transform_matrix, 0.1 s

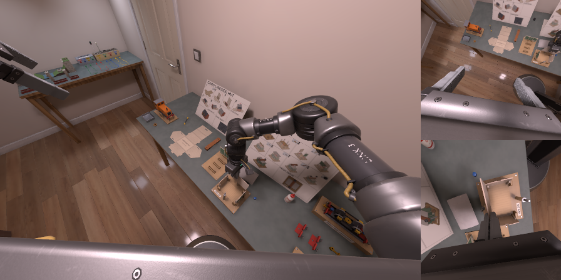R 455 -114 145, -13 -13 -98, -72 70 0, 1. L 404 370 665, 51 -5 -86, -55 -79 -28, 110. Base. Camera 127 4 806, 64 3 -76, 4 -100 0
right matrix: -0.684 -0.719 -0.127 0.455 -0.707 0.695 -0.130 -0.114 0.182 0.001 -0.983 0.145; gripper: 0.001
left matrix: 0.661 -0.548 0.512 0.404 -0.612 -0.789 -0.055 0.370 0.434 -0.277 -0.857 0.665; gripper: 0.110
base: 0.000 0.000 0.000

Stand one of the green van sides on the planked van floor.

right matrix: -0.691 -0.713 -0.120 0.456 -0.701 0.701 -0.129 -0.113 0.176 -0.005 -0.984 0.138; gripper: 0.000
left matrix: 0.661 -0.549 0.512 0.405 -0.612 -0.789 -0.054 0.369 0.433 -0.277 -0.858 0.665
